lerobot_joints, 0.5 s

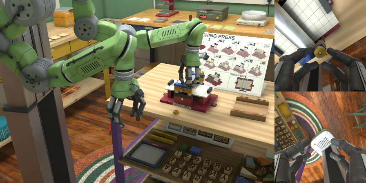R joints -3 -53 82 87 111 158 -115, 342 -192 196, 0 0 -100, -65 -76 0, 48, tips 18 -32 146, 18 32 147, -18 32 146, -18 -32 147. L joints 11 -1 61 41 130 138 -122, 507 265 134, -10 -6 -99, 52 -85 0, 29, tips 18 22 146, 18 -23 146, -18 -12 142, -18 11 143. Torso joints 826. Base. Camera 594 -1029 715, -22 87 -43, 97 23 -4
{"right_j1.pos": -3.2, "right_j2.pos": -53.1, "right_j3.pos": 82.5, "right_j4.pos": 86.8, "right_j5.pos": 110.7, "right_j6.pos": 158.0, "right_j7.pos": -115.1, "right_grip.pos": 38, "right_thumb_x.pos": 18.3, "right_thumb_y.pos": -31.7, "right_thumb_z.pos": 146.4, "right_index_x.pos": 18.4, "right_index_y.pos": 31.9, "right_index_z.pos": 146.6, "right_middle_x.pos": -18.4, "right_middle_y.pos": 31.9, "right_middle_z.pos": 146.5, "right_ring_x.pos": -18.4, "right_ring_y.pos": -32.0, "right_ring_z.pos": 146.7, "left_j1.pos": 11.2, "left_j2.pos": -0.5, "left_j3.pos": 61.0, "left_j4.pos": 40.7, "left_j5.pos": 129.9, "left_j6.pos": 138.4, "left_j7.pos": -122.0, "left_grip.pos": 23, "left_thumb_x.pos": 17.9, "left_thumb_y.pos": 22.2, "left_thumb_z.pos": 146.4, "left_index_x.pos": 18.4, "left_index_y.pos": -22.6, "left_index_z.pos": 146.4, "left_middle_x.pos": -18.4, "left_middle_y.pos": -11.5, "left_middle_z.pos": 142.5, "left_ring_x.pos": -18.4, "left_ring_y.pos": 11.4, "left_ring_z.pos": 142.7, "t1.pos": 825.6, "forward.pos": 0.0, "left.pos": 0.0, "turn_left.pos": 0.0}

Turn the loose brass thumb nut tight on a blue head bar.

{"right_j1.pos": -3.2, "right_j2.pos": -53.1, "right_j3.pos": 82.5, "right_j4.pos": 86.7, "right_j5.pos": 110.6, "right_j6.pos": 158.0, "right_j7.pos": -115.1, "right_grip.pos": 38, "right_thumb_x.pos": 18.3, "right_thumb_y.pos": -32.2, "right_thumb_z.pos": 146.3, "right_index_x.pos": 18.4, "right_index_y.pos": 32.0, "right_index_z.pos": 146.5, "right_middle_x.pos": -18.4, "right_middle_y.pos": 31.9, "right_middle_z.pos": 146.4, "right_ring_x.pos": -18.4, "right_ring_y.pos": -31.9, "right_ring_z.pos": 146.6, "left_j1.pos": 12.2, "left_j2.pos": 1.8, "left_j3.pos": 46.8, "left_j4.pos": 58.8, "left_j5.pos": 134.2, "left_j6.pos": 138.9, "left_j7.pos": -56.6, "left_grip.pos": 28, "left_thumb_x.pos": 17.9, "left_thumb_y.pos": 24.9, "left_thumb_z.pos": 146.5, "left_index_x.pos": 18.4, "left_index_y.pos": -25.8, "left_index_z.pos": 146.5, "left_middle_x.pos": -18.4, "left_middle_y.pos": -24.4, "left_middle_z.pos": 146.2, "left_ring_x.pos": -18.4, "left_ring_y.pos": 24.8, "left_ring_z.pos": 146.8, "t1.pos": 825.6, "forward.pos": 0.0, "left.pos": 0.0, "turn_left.pos": 0.0}
